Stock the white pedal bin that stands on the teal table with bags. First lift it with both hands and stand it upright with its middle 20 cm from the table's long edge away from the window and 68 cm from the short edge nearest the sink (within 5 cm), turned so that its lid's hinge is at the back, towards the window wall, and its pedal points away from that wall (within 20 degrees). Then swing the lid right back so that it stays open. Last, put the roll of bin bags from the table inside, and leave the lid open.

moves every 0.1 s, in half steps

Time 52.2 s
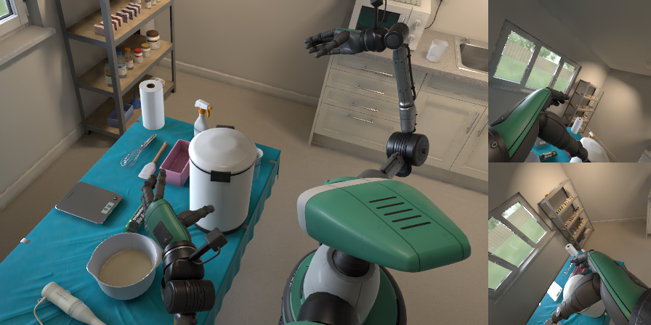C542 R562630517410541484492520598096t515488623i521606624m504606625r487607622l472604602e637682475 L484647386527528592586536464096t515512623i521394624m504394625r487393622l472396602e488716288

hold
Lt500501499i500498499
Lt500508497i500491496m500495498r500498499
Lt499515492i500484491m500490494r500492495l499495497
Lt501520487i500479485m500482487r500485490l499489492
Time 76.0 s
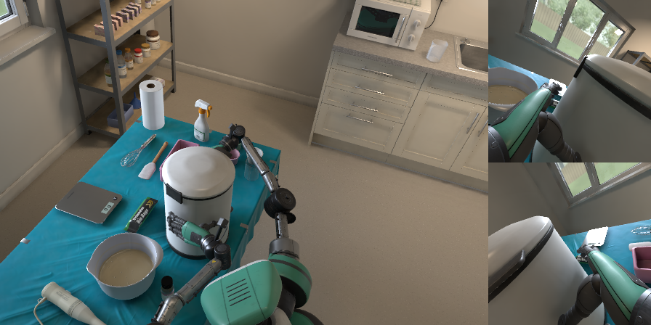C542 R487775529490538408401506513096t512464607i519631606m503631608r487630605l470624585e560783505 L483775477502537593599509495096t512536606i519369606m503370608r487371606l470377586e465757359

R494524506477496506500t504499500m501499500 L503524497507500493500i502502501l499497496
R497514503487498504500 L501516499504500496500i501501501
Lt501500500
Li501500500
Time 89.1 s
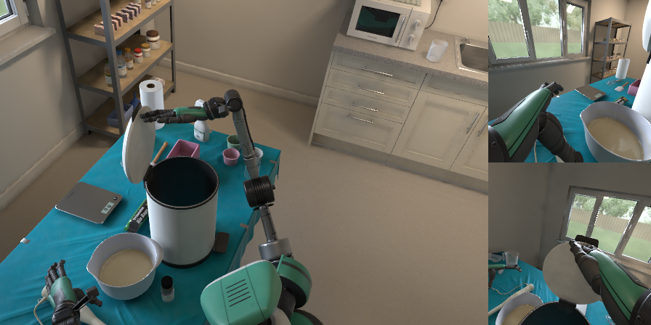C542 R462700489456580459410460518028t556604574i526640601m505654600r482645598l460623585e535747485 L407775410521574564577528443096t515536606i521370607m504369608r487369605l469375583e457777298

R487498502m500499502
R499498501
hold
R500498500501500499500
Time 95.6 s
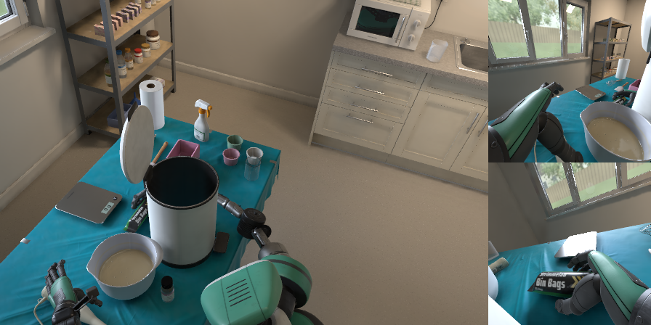C542 R427825523458551425410484540068t515506624i521588625m504589625r488589622l473592608e536808500 L407775410521574564577528443096t515536606i521370607m504369608r487369605l469375583e457777298

Rt500505500m500495500r500495500l500498501
Rt500504500i500495500m500495500r500495500
Rt500504500i500495500m500495500r500495500
Rt500504500i500495500m500495500r500495500
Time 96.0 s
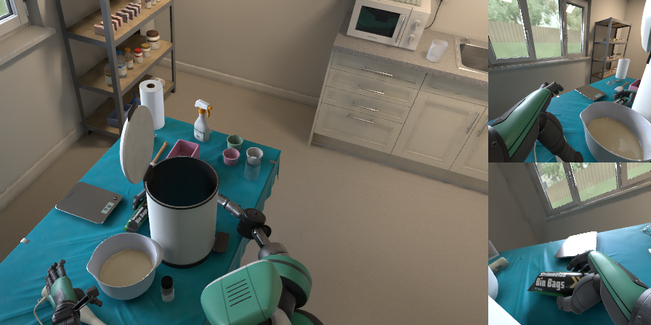C542 R427825523458551425410484540053t516512624i521580625m504581625r488582622l473590609e536808500 L407775410521574564577528443096t515536606i521370607m504369608r487369605l469375583e457777298

Rt500504500i500495500m500495500r500495500l499500500
Rt499504500i500495500m500495500r500495500
Rt499499500i500495500m500495500r500495500
Ri500495500m500495500r500495500
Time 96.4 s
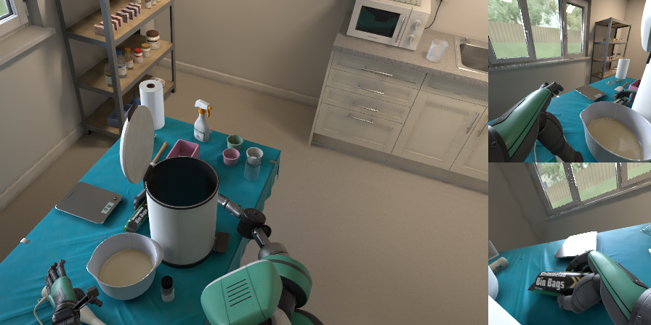C542 R427825522458551425410484540047t515514625i521575625m504576625r488576622l473590609e536808500 L407775410521574564577528443096t515536606i521370607m504369608r487369605l469375583e457777298

Ri500495500m500501500r500495500
Rt500504500i500499500m500499500r500495500
Rt501513499i500496499m500497499
Rt501521497i499491498m500494499l500501500
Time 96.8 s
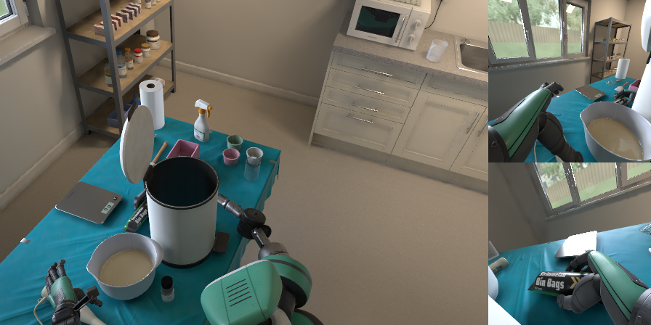C542 R427825522458551425410485540044t515514625i521573625m504575625r488570622l473589609e536808500 L407775410521574564577528443096t515536606i521370607m504369608r487369605l469375583e457777298

Rt501522496i499489498
Rt501522495i499487497m500492498r500498500l500499500
Rt501522496r500496499
Rl500498501
Rt500522496
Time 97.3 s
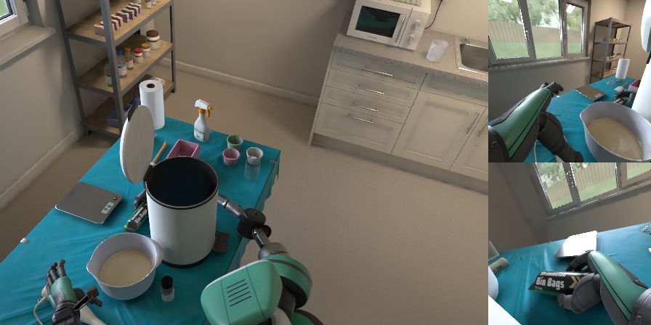C542 R427825522458551425410485540043t516516624i521573625m503574625r488569622l473588609e536808500 L407775410521574564577528443096t515536606i521370607m504369608r487369605l469375583e457777298

R503498503
R510486515500502500500l500501500
R520472531501504499500
R530454543503506500500
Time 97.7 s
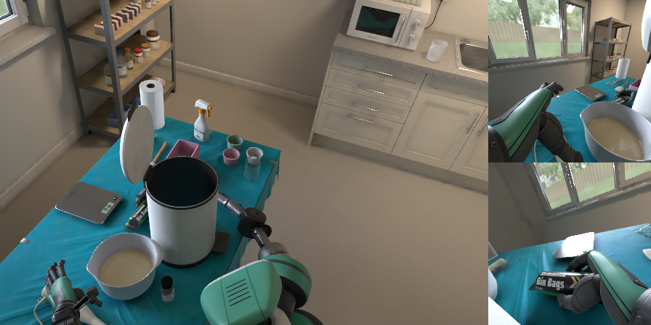C542 R428824525458551425410485541043t515515624i520573625m503574625r487569622l473589609e536807500 L407775410521574564577528443096t515536606i521370607m504369608r487369605l469375583e457777298

R542446549506510500500
R557444553511518500500
R573446551514524500500
R583450547517528500500
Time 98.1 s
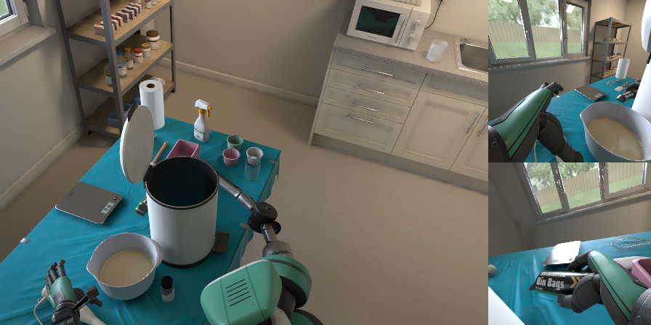C542 R440812537449557435416482551043t515515624i520573625m503574625r487569621l473588609e549802504 L407775410521574564577528443096t515536606i521370607m504369608r487369605l469375583e457777298

R581454540517530500500
R574458533517528500500
R567464529514524500500
R555472523513520498500
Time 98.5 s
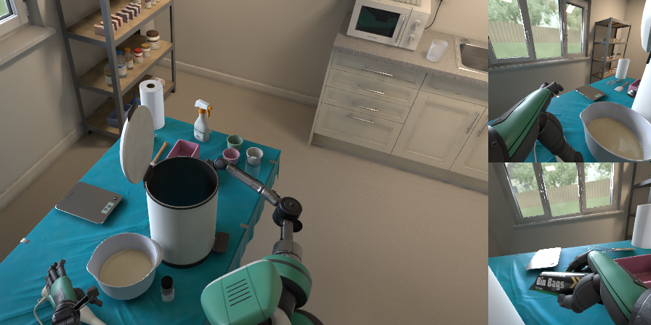C542 R455804546438564455428475564043t515515624i520573625m503574625r487569621l473588609e571794505 L407775410521574564577528443096t515536606i521370607m504369608r487369605l469375583e457777298

R543478519510516498500
R523486511
hold
R500498500500500500500
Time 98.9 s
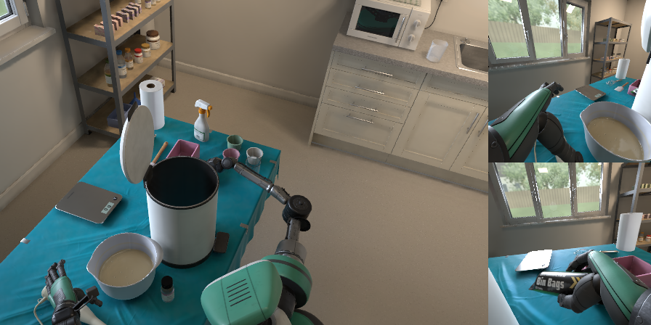C542 R461801549435566462432472568043t515515624i520573625m503574625r487569621l473588609e577790503 L407775410521574564577528443096t515536606i521370607m504369608r487369605l469375583e457777298

hold
hold
hold
R503490500 L501492499
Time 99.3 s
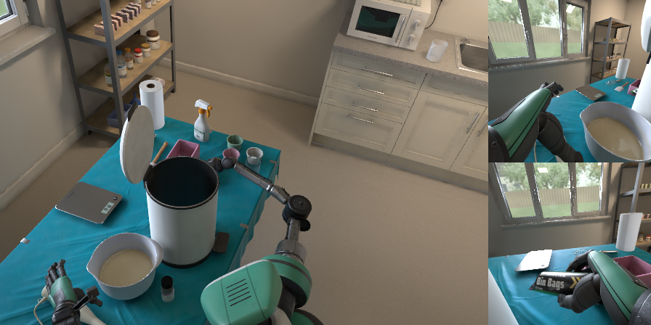C542 R461801549435566463432472568043t515515624i520573625m503574625r487569621l473588609e577790503 L407775410521574564577528443096t515536606i521370607m504369608r487369605l469375583e457777298

R504480499e504486499 L504480499e499500504
R504468499500502503500e506472497 L504468499501500501500e502496507
R504458499t499522495l499501500e503464497 L506460497e506484508
R503456497e499464499 L506458497e507476510
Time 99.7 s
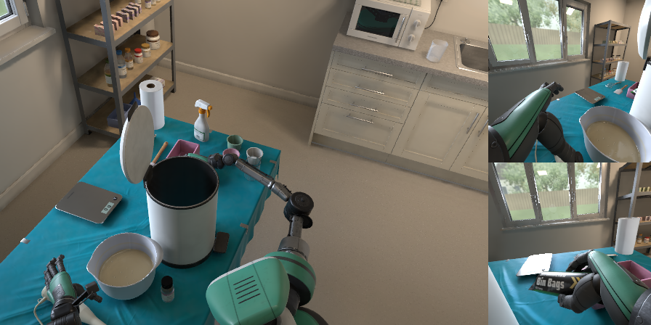C542 R461793549434565463433471569043t514515624i520572625m503574625r487569621l472589609e578785503 L408767410520573565577529443096t515536606i521370607m504369608r487369605l469375583e457775299

R501450499e497462497 L501450499499500501500e507470513
R501446499e496464499 L500448500e507470515
R501454499501500501500e496468499 L501458501e509470511
R500460500e497470497 L503462500e510470510
